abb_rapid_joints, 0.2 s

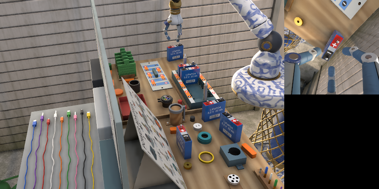R joints 44 38 -10 74 7 69 26, 412 -418 146, 0 1 -100, 18 -98 -1, 56, tips 0 -36 147, 31 18 147, -31 18 147. Torso joints 532. Base. Camera 873 1210 838, -12 -83 -54, -98 18 -5
MoveAbsJ [43.9,38.2,-9.8,74.3,6.6,68.6,25.7], vmax, fine, tool0;
g_MoveTo 55.6;
Set_thumb [0.0,-35.6,146.8];
Set_index [31.3,18.2,146.6];
Set_middle [-30.9,17.7,146.8];
Set_torso [532.3];
Set_base [0.0,0.0,0.0];

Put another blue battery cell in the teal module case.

MoveAbsJ [44.4,39.1,-9.9,73.0,6.6,68.4,25.3], vmax, fine, tool0;
g_MoveTo 55.8;
Set_thumb [0.0,-35.5,146.9];
Set_index [31.0,18.1,146.5];
Set_middle [-30.7,17.7,146.9];
